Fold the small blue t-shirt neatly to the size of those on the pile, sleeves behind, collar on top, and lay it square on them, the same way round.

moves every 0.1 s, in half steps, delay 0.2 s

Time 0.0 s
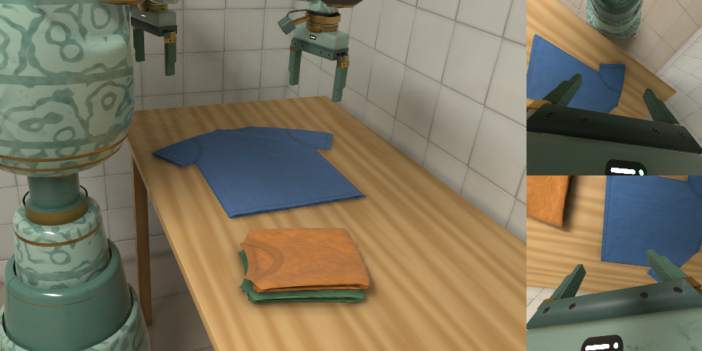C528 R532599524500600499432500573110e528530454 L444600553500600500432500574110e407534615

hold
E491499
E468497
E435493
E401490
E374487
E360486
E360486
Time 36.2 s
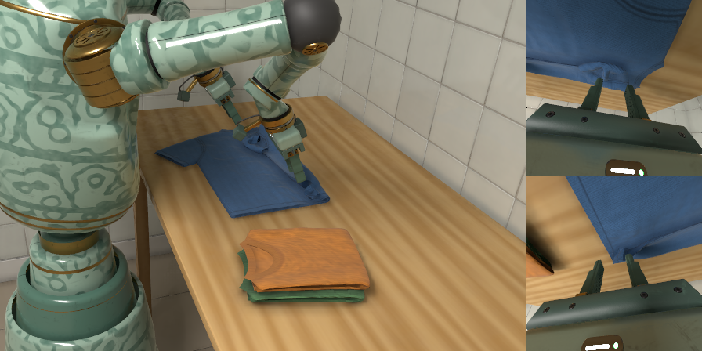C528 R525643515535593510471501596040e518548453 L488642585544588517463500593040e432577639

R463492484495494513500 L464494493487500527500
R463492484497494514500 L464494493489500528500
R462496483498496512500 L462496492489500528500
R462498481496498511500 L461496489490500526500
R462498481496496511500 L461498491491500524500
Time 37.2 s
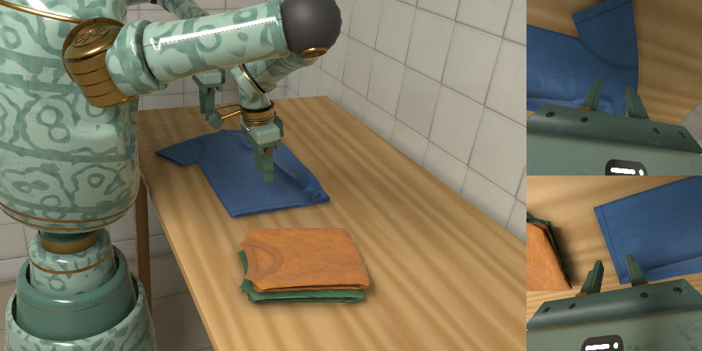C528 R508641506515599505465501594040e517546447 L471640581503600501464500593040e430571641

hold
hold
R518496509499500502500 L523498502
R538494517499500504497 L548498504
R553494525500502504500 L564498506
R558496527 L571500506
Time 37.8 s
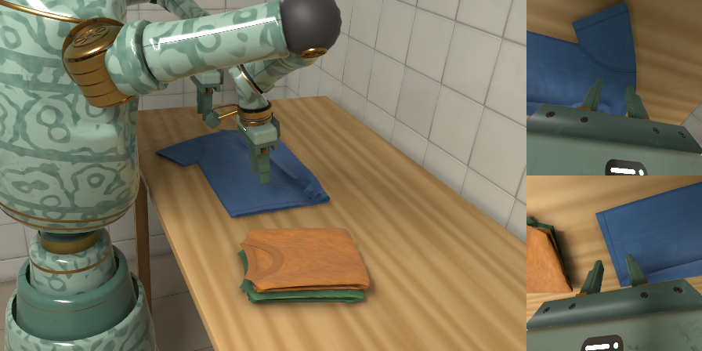C528 R509640507513599505464500593040e517546447 L472640581500600500464500593040e432570640

R561498530499502502497 L574500507
R561498530499502504495 L574502507498500499503
R563500531499504504500 L576504508
R564504529499504504500 L576506508
R562508528499502504500 L571510506
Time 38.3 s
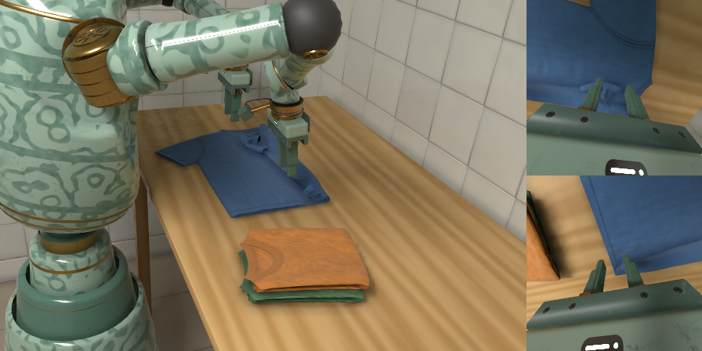C528 R525640515509599504466500594032e518548451 L491640583499600499464500593043e443571634

R557512529499502504495 L566514506
R553516525499502504500 L560516506
R545518522499502504500 L552520505501500498503
R538520517499502504500 L543522506
R531524514499502502496 L535524505
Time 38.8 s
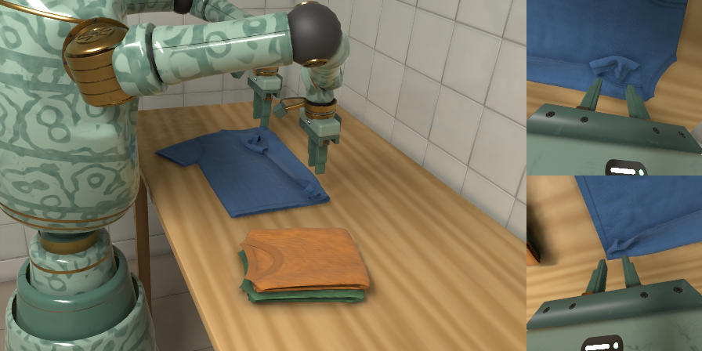C528 R539643521505600502468500595027e520554459 L508643584499600499464500593043e451574628

R524526511499502502500 L525528503
R516526508499502502500 L518528503
R509524505499502502500 L510526502
R504524501501502503500 L504524500
R500524500 L499524497
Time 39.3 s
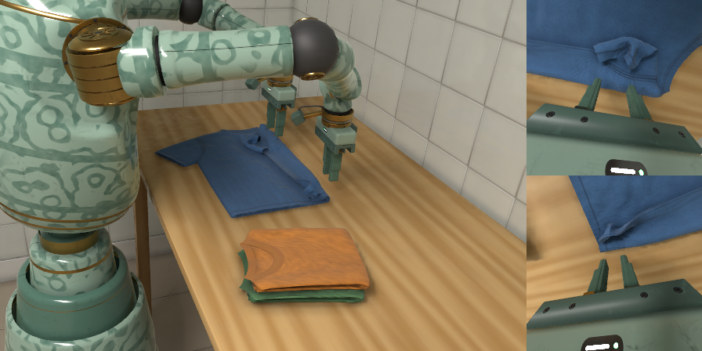C528 R547650525502600500470500595023e520562466 L517651586500600500464500593046e456580622

R500524500 L498522499
R498522499 L498522499
R496520499 L496522499
R498512499
R498504499 L498502499500500500497
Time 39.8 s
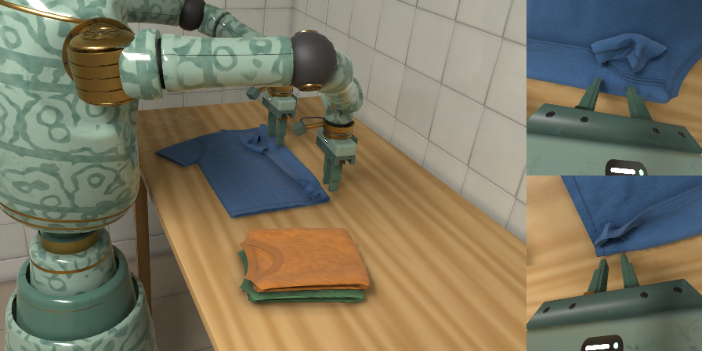C528 R547656525501600500470500595023e521566467 L517657585500600500464500593046e456584621

hold
hold
hold
hold
R491500496 L489500496
R483500493 L479500492500500500503
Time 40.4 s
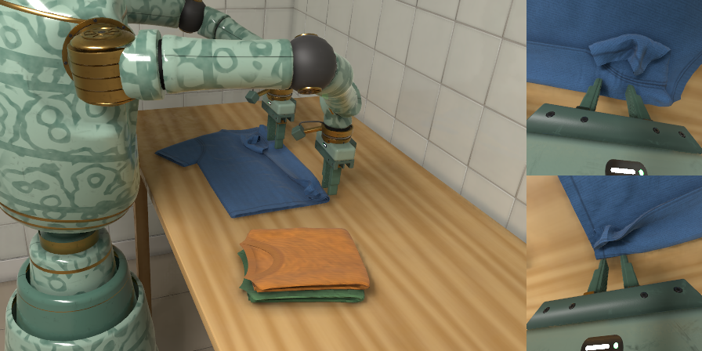C528 R547658525501600501470500595023e521567467 L517658585500600500464500593043e456584621

R479500492 L476498491
R481500493500500500497 L476498491
R481500493500500500496 L476498491500500500497
R479500492 L476498491
R479500492500500500503 L476498491
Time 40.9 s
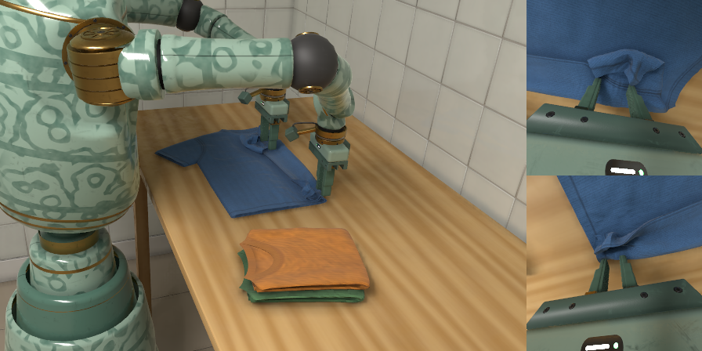C528 R542658523501600501470500596019e521566465 L511658583500600500464500593043e453583624

R479500492 L476498491
R479500492 L476500491
R479502492 L474500490
R480502490 L472500489500500500503
R478500489 L470498488
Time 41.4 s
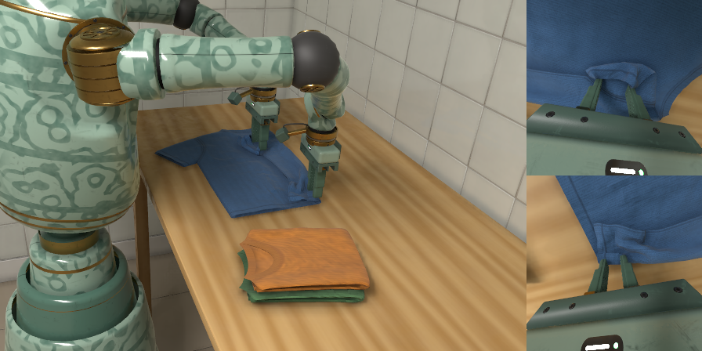C528 R538658521501600501470500596022e521564463 L505658581500600500464500593043e451583626

R478498491 L468500488
R478498491 L468500488502500501497
R478500489 L468500490
R476500489 L466500489
R476500491 L466500487
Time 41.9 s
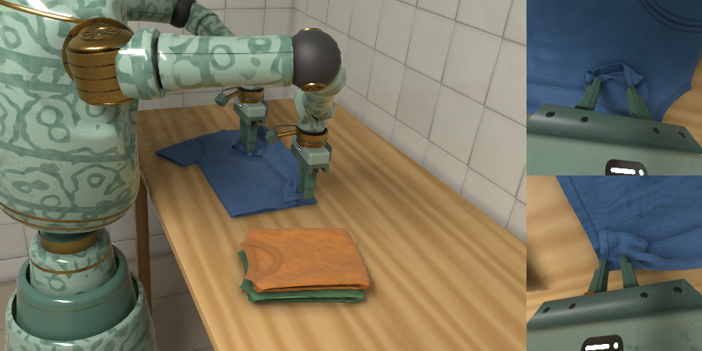C528 R532658519501600501470500596022e521563459 L497658578500600500464500593043e448582628

R478500491 L468500488
R478500491e499488497 L468500488
R476500489 L468500488
R476498491 L468500488500500500503
R478498489 L468498490
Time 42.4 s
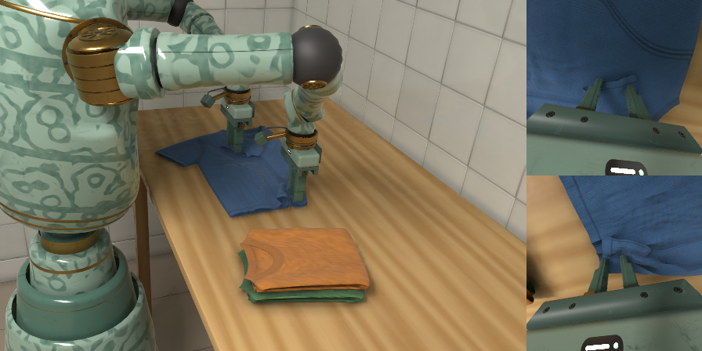C528 R526659516501600501470500596022e521561458 L488659575500600500464500593043e446582630

R476492489 L467492491499500502497
R473484487499500502504 L470484495
R473480487 L470482495500500500500
R469478486500500500503 L468480494
R463474479500498494500e498492473 L464474499499500504500
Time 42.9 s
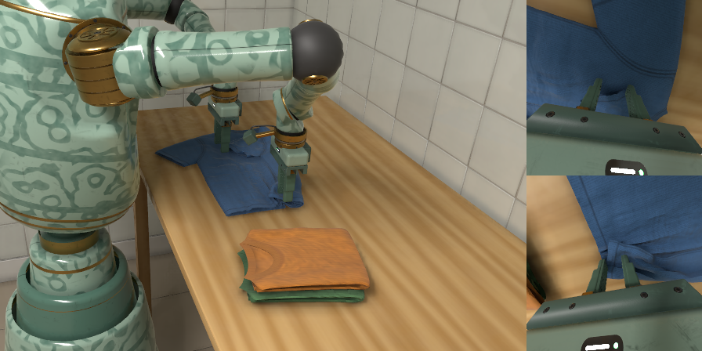C528 R519656513500600500470500596026e521558455 L480656573500600500464500593043e443581632

R456466474502496490503e496490466 L459468501498500506500
R451464472504494489500 L454464502497500507500
R450464474504492489504 L454464503497500507497
R448466473504494489500 L455464504496500509500
R454468476504494489500 L458468503497500507500
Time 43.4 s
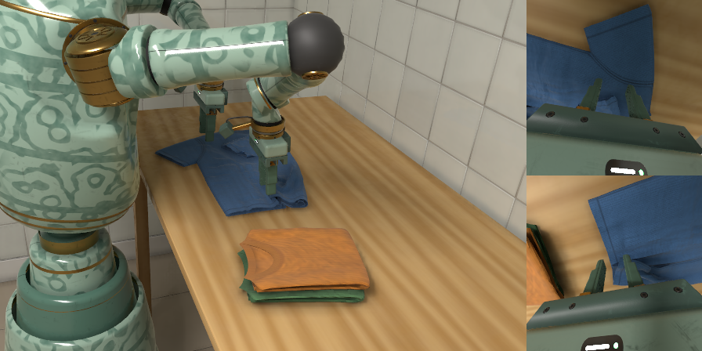C528 R509649508508600503467500594036e520555449 L471649573496600498464500593043e439577636

R472480483 L474478501498500506500
R490492494
hold
R500500500
hold
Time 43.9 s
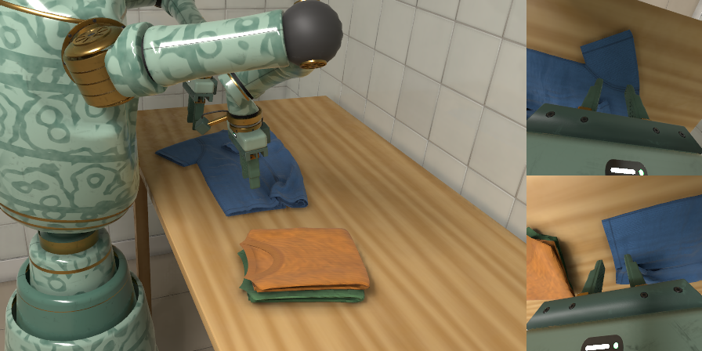C528 R502643504514599506464500593036e518550445 L464644574492600496463500593040e435572638

hold
R524498511
R546498524499502504497
R560498532
R564498534499502504500
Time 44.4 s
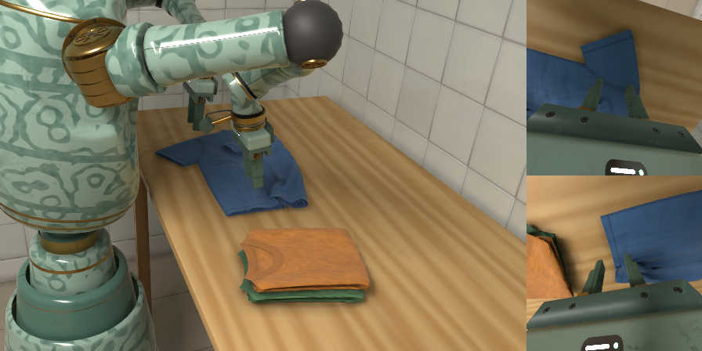C528 R506643506512599505464500593033e518550446 L464644573491600496463500593040e435572638

R563500531498502506500
R559506530498504506496
R554512527498504506500
R549514523499504504500
R538518519499502504500
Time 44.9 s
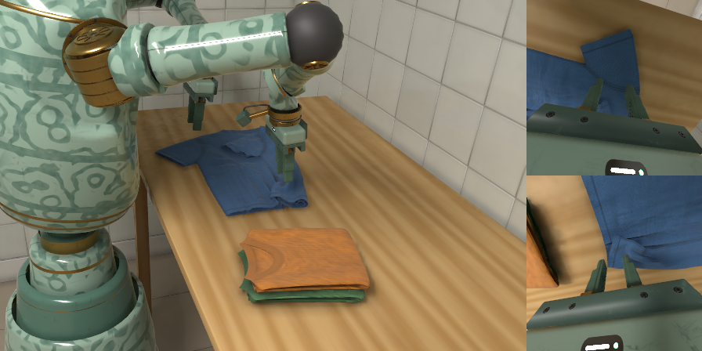C528 R521644514508600503467500594029e519551450 L464644573491600496464500593040e435572638

R531524514499502504496
R522528511498504506500
R517530507500504506500
R509530504500502504500
R504528501499502502500
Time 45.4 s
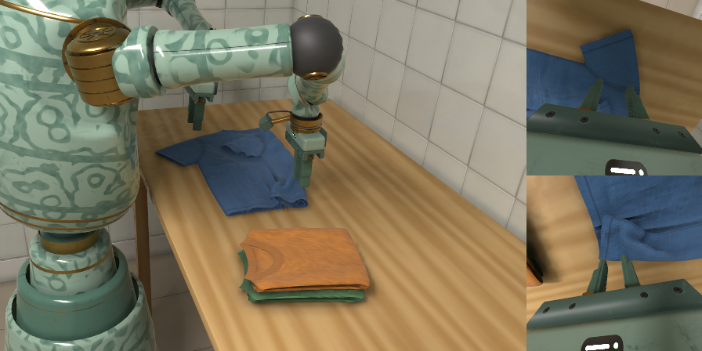C528 R530650518503600500470500595025e521557456 L464644574491600496464500593040e435572638

R500522500
R500518500
R500514500500500500500
R498512499
R498514499500500500497
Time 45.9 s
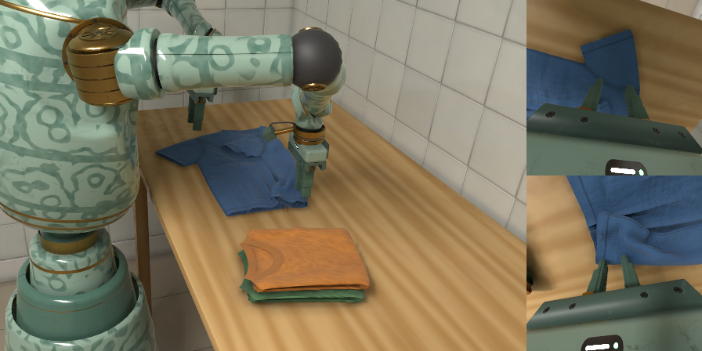C528 R531657518501600500471500596025e521562458 L464644574491600496464500593040e435572638

R500512500500500500496
R507508503
R513502505500500500503
R514500508
R515500506
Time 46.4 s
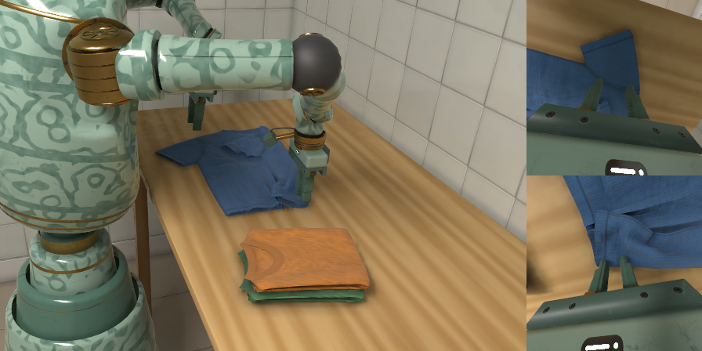C528 R532660519501600500471500596021e521565459 L464644573491600496463500593040e435572638

R517500507
R517498507
R517498507
R514498508
R516500508
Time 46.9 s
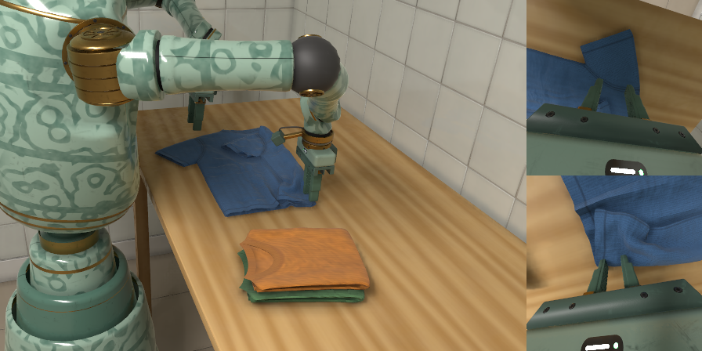C528 R536660520500600500471500596024e521566461 L464644573491600496463500593040e435572638

R517500507
R517498507
R515498506
R514500508
R515500506
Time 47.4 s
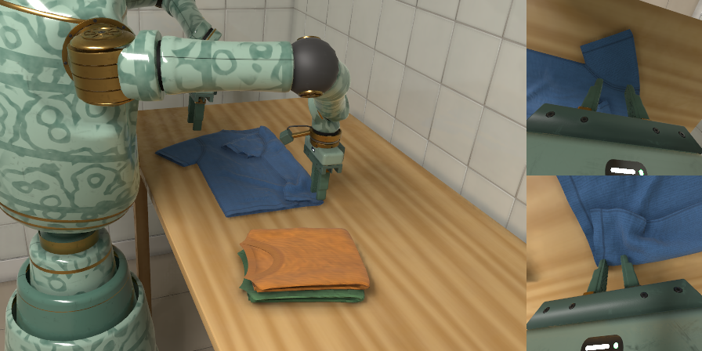C528 R541659522500600500471500596024e521567464 L464644573491600496464500593040e435572638

R509500504
hold
hold
R504498500
R508498501
R509500504
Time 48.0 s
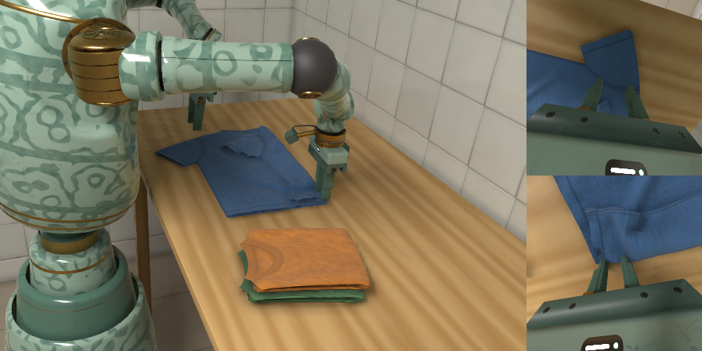C528 R543660523501600500471500596024e521568465 L464644573491600496464500593040e435572638

R509498504
R506490502
R502482501
R498476499
R498478499
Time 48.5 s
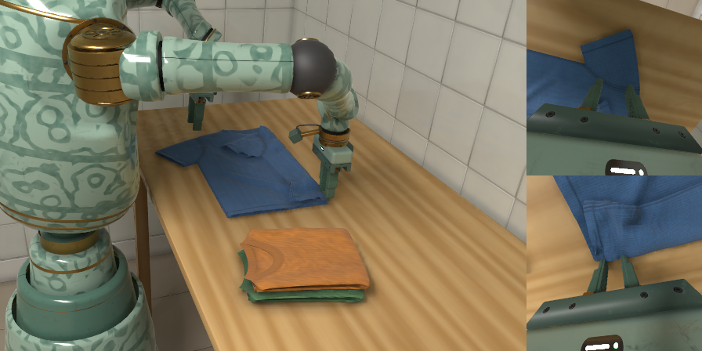C528 R545658524501600500471500596024e521568466 L464644574491600496464500593040e435572638

R499486497
hold
hold
hold
R494490498501500498500 L491500496
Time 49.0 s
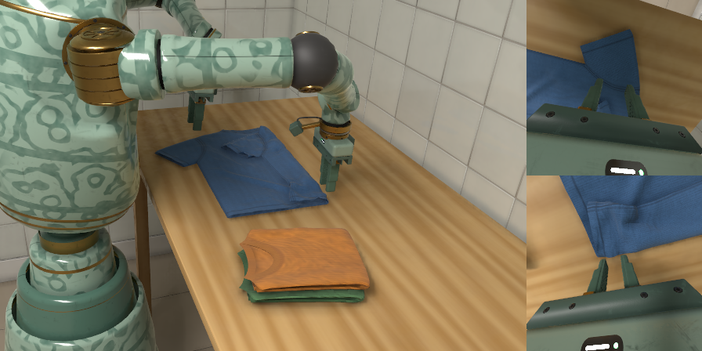C528 R545655524501600500471500596024e521566465 L464644574491600496463500593040e435572638

R487480495501498496500 L481500493
R478474491501498496500 L476502491499500502500
R470476488501498496500 L476502491499500502497
R463476484501498496500 L476504491499500502497
R454476480501498496503 L474504490
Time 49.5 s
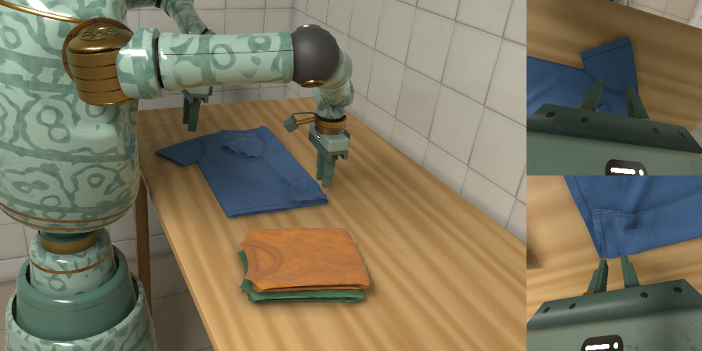C528 R542651523503600501470500595024e521562463 L460644572491599496464500593040e435573638

R445480476502498494500 L472504489499500502500
R437482474502498494500 L474506490
R430484471502498494500 L474508490500500504500
R424488468501498496500 L476508491
R421494467501498496500 L478510489499500502500
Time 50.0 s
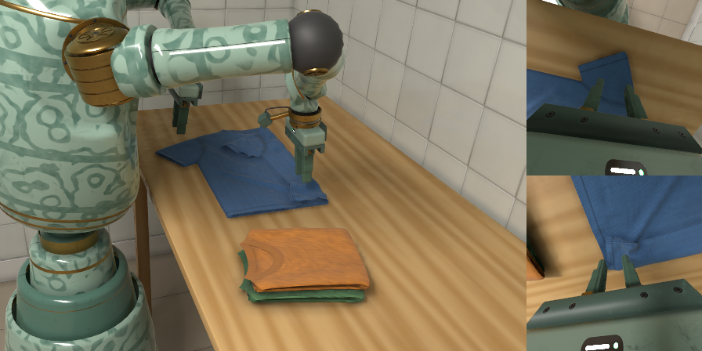C528 R529646517508600503468500595027e520555454 L454646570489599495463500593037e434574639

R421498467501498496503 L478510489499500502497
R421504467502498494500e496488494 L479512492
R424506468500498494500e499492504 L481512493499500502500
R429510472500498496500 L483514493499500504500
R435516475501500496500 L487514495
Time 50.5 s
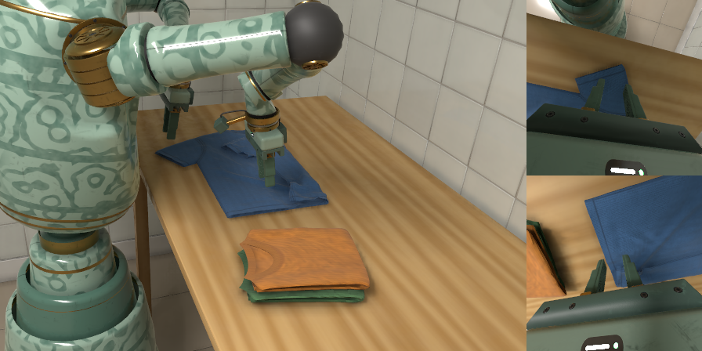C528 R506645508514599505466500594030e519550449 L448649567487599495463500593034e435577638

R447520477501500496500 L489514496499500502500
R454522480501498496500 L489514496
R463522486501498496500 L491514496499500502500
R470524488501498496503 L493514497499500502497
R481524493501498496500 L494512498
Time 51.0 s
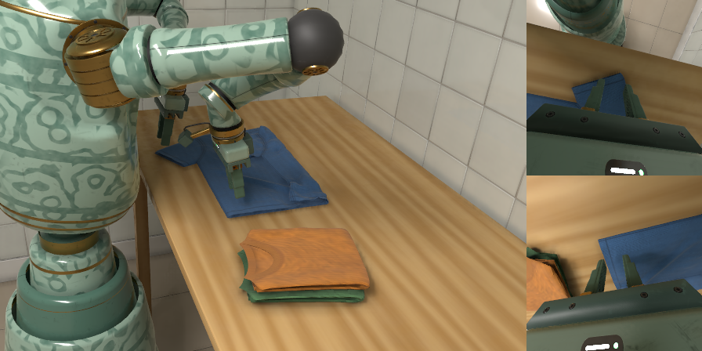C528 R493650502518598507465500594030e520555453 L445653566485599494464500593034e435581637

R489522496501498496500 L496510499499500502500
R493512497 L498506499
hold
hold
R500500500
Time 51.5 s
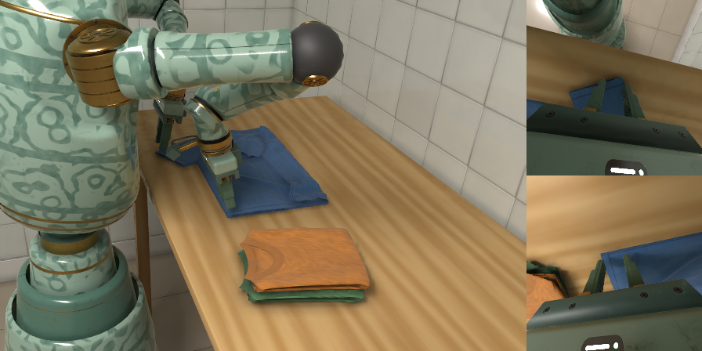C528 R490655501520598508464500593033e521559456 L444655566483598494464500593031e435582637

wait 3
R500506500 L500508500
R501514503 L500516500
R503520503 L500518500
R503518503 L502516501
R501514503 L500514500
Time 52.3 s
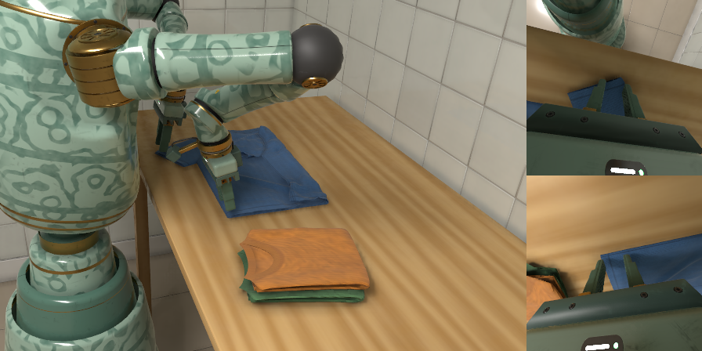C528 R490656501520598508464500593033e521561456 L444657566483598494464500593031e435584637

R499510502 L500510500
R500508500 L500508500
R500508500 L500508500
R498506499500500500497
R498506499500500500508 L500506500
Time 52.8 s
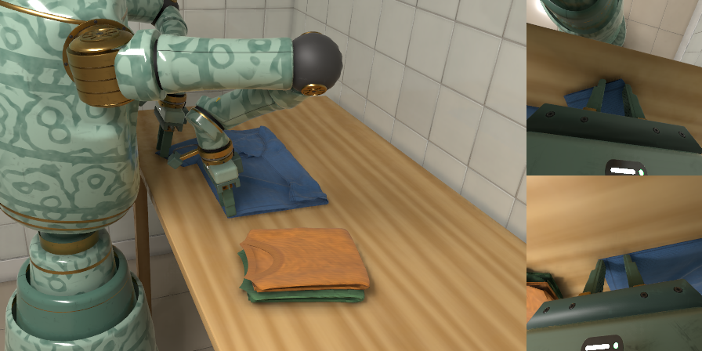C528 R491660502520598508464500593033e521564457 L444660566483598494464500593031e435586637

hold
hold
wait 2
R500508500
R500508500500500500492 L500508500500500500493
R499510502 L501508498
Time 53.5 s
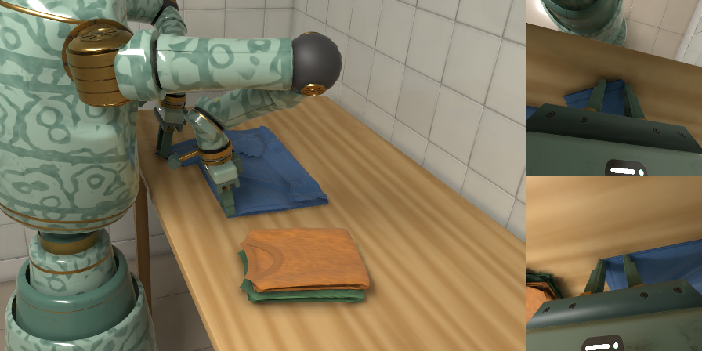C528 R490660502521598507464501593031e521564458 L444660566484598494464500593031e435586637

R499510504501500503490 L501508496500500500495
R498508506501500503496 L501508496
R498508506502500501490 L501508496501500503494
R498508506502500501494 L502508494
R498510506500500500497 L502508494500498500496
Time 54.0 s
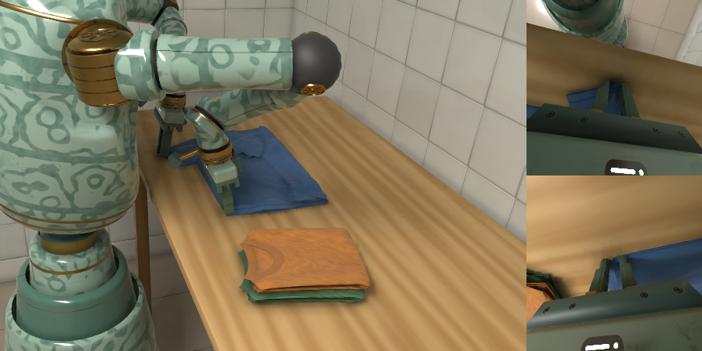C528 R490660503520598507464501593012e521564458 L445660565484598493464501593014e435586637

R498508506 L500508494500498500500
R498508506502500501497 L500508496500500500497
R498510506 L502508494
R498510506 L502508494
R497508507 L502508494
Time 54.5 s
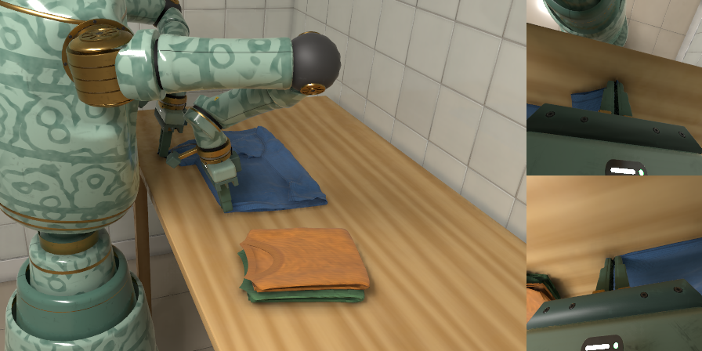C528 R490660504521598508464500593005e521565460 L445660564484599494464500593003e437586635

hold
L501508496
hold
hold
hold
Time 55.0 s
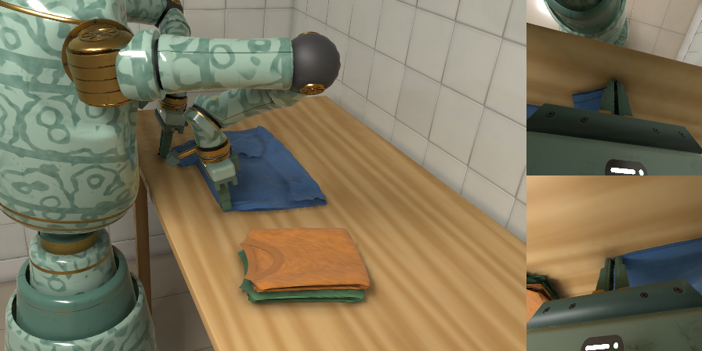C528 R489660505521598508464500593005e521565461 L446660563484599494464500593003e438587635

R501504503498500506500 L502498501499500504500
R503498503496500509500 L506488502498500506500
R505494504496500511500 L511480504497500507500
R503488503498500512500 L513474505497500507500
R504484501496500511500 L513472505497500507500
R506484502495500513500 L515472506497500507500
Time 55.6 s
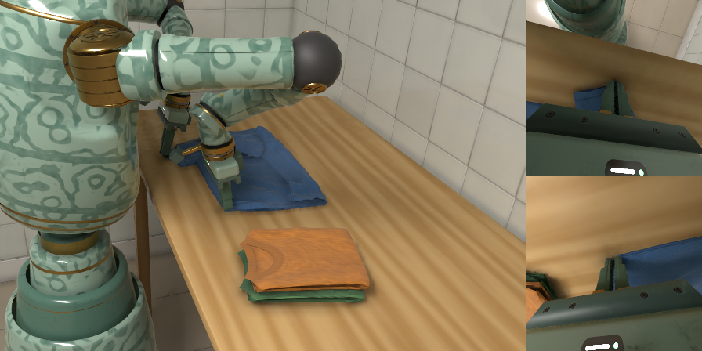C528 R490660505515599505464501593005e521564459 L447658563481598493464500593003e439585635

R506486502495500513500 L519474507497500507500
R508486501494500515500 L521474508497500507500
R508484501494500515500 L522474509496500509500
R507484503494500515500 L526474510495500509500
R507488503494500515500 L528474511495500509500
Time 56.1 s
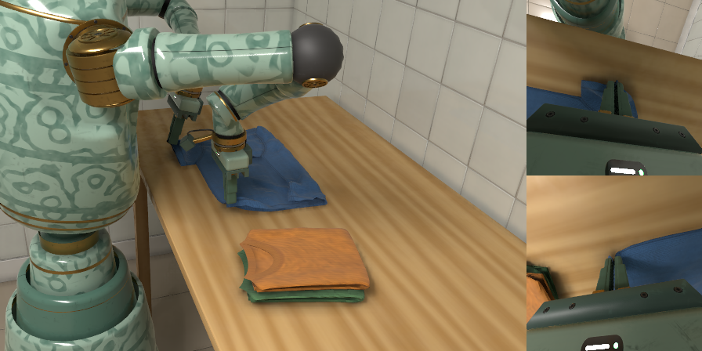C528 R491656506503600501464501593005e521560455 L452651565474596490464500593003e439579636

R509488504493500517500 L530476512496500509500
R511488504493500517500 L532480512496500509500
R512488502493500517500e498492499 L533480515496500509500
R512490502493500517500 L535484516496500509500
R511492504493500517500 L537486516496500509500
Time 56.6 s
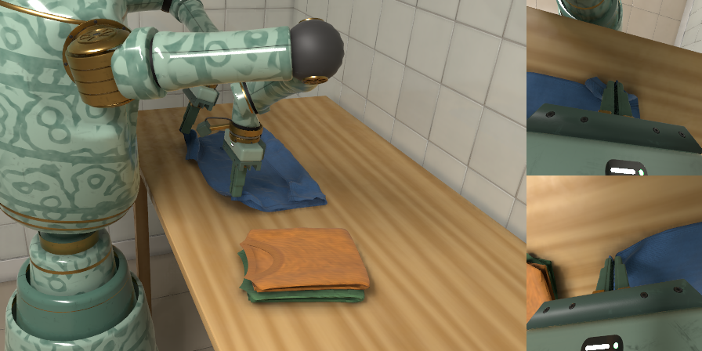C528 R494652507489599495464500593005e521558453 L459645568466593486464500593003e440574635

R512496502493500517500 L537490514496500509500
R512494502493500517500 L537492514496500509500
R511496504493500517500 L537496516496500509500
R511498504493500517500 L537498516496500509500
R512500502492500516500 L538502517496500509500
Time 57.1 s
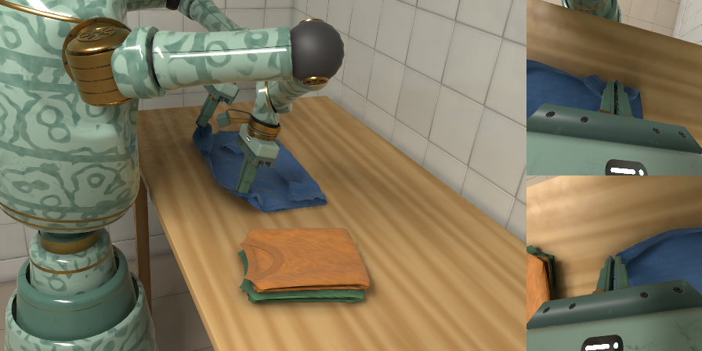C528 R497650507474596490464500593005e521558453 L469642572458589483463500593003e444572633

R512500502492500516500 L537506516496500509500
R511502504493500517500 L535508516496500509500
R511502504494500515500 L535510516496500509500
R510504502494500515500 L535514516497500507500
R510506502494500515500 L533518515497500507500
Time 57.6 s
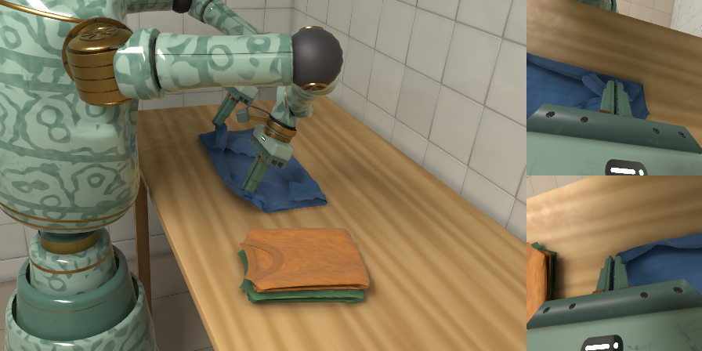C528 R500650509459590484464500593005e521562457 L479642577450584480463500593003e450573628

R509506504495500513500 L530520512497500507500
R507506503495500513500 L528520511497500507500
R508508501496500511500 L525522512498500506500
R508508501496500511500 L524522511498500506500
R506508502496500511500e499526513 L522522509498500506500
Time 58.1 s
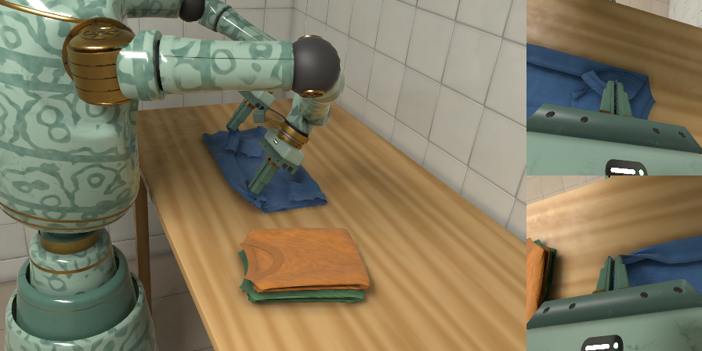C528 R503652510448583480464500593005e521566461 L488647580443579478463500593003e457577622

R506508502496500509500e499528508 L519520507499500504500
L511512504499500502500
hold
hold
R498500499500500500500
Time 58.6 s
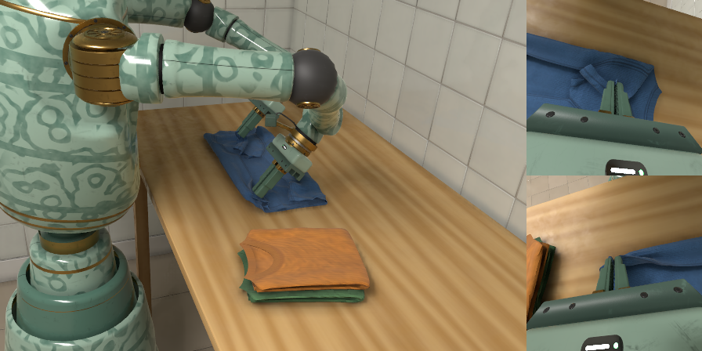C528 R505654510441577477464500593005e521572464 L493652583440576476463500593003e461582615

hold
hold
R502500501 L505500504
R504500500 L510502506
R504500500 L512502507
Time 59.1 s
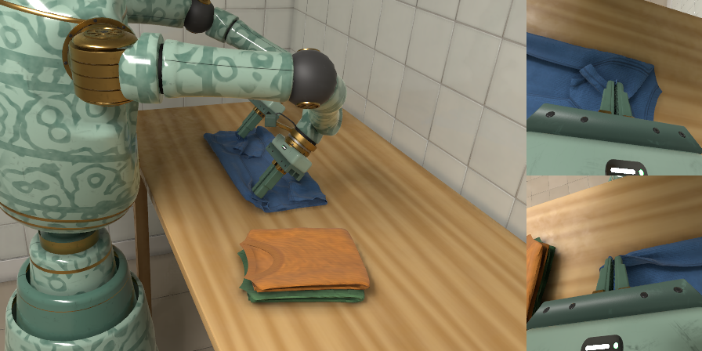C528 R505654510441577477464500593005e521572464 L493652583440576476463500593003e461582615

R504500500 L512502507e507514488
L512502507e504516489
R503500499 L512504507e505516487
R504500500 L512502507
R504500500 L512502507
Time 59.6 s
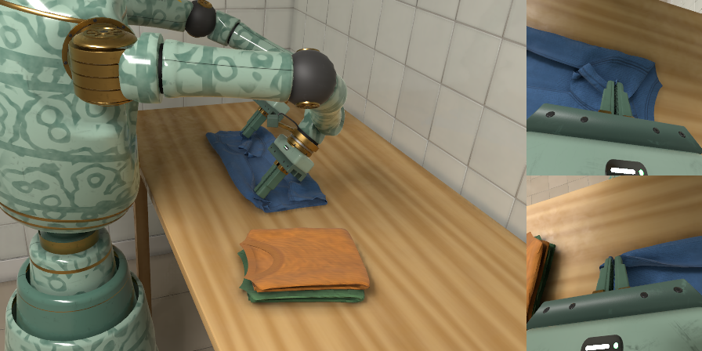C528 R506654510441577477464500593005e521572465 L497653585440576476463500593003e463585611

R502500501
hold
hold
hold
hold
